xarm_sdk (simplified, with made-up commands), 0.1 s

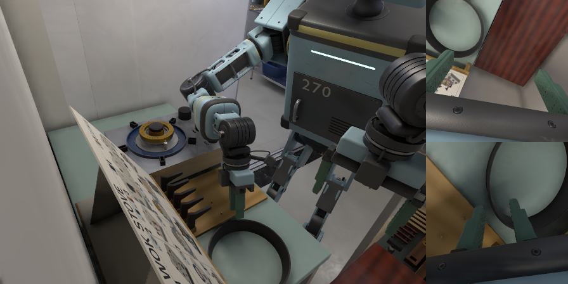R 499 -31 876, 20 30 -93, 51 78 36, 33. L 520 192 1098, 0 0 -100, 0 100 0, 110. Base. Camera 912 192 1426, -64 -50 -59, -66 75 8
right.set_servo_cartesian([498.6, -31.4, 875.8, 158.8, 0.3, 147.0])
right.set_gripper_position(257)
left.set_servo_cartesian([520.1, 192.1, 1098.0, 180.0, 0.0, 180.0])
left.set_gripper_position(850)
base.move(0.0, 0.0, 0.0)

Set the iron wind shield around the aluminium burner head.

right.set_servo_cartesian([499.0, -30.6, 856.3, 158.9, 0.2, 147.0])
right.set_gripper_position(157)
left.set_servo_cartesian([520.2, 192.2, 1097.8, 180.0, 0.0, 180.0])
